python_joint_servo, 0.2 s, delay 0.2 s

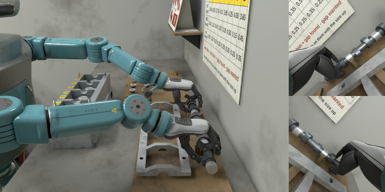R joints 95 24 -87 54 40 -33 51, 816 -197 46, 43 3 -90, 90 7 43, 21, tips 15 22 124, 15 72 125, 6 44 74. L joints 102 11 -102 57 32 -50 81, 793 89 47, 44 3 -90, -90 -7 -44, 20, tips 16 -22 124, 15 -71 125, 7 -44 74. Torso joints 202. Base. Camera 744 -743 430, -14 92 -38, 99 13 -4
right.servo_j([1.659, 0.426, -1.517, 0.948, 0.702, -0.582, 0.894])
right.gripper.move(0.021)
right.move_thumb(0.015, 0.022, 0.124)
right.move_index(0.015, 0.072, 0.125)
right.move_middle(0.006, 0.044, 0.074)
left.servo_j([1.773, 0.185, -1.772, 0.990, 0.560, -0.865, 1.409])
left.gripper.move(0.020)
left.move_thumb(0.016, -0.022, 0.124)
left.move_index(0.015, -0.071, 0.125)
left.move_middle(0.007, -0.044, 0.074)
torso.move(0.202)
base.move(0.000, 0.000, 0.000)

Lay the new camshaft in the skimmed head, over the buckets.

right.servo_j([1.654, 0.419, -1.517, 0.932, 0.700, -0.573, 0.891])
right.gripper.move(0.000)
right.move_thumb(0.016, 0.035, 0.123)
right.move_index(0.016, 0.059, 0.124)
left.servo_j([1.764, 0.179, -1.772, 0.971, 0.555, -0.853, 1.408])
left.gripper.move(0.000)
left.move_thumb(0.015, -0.032, 0.124)
left.move_index(0.016, -0.060, 0.126)
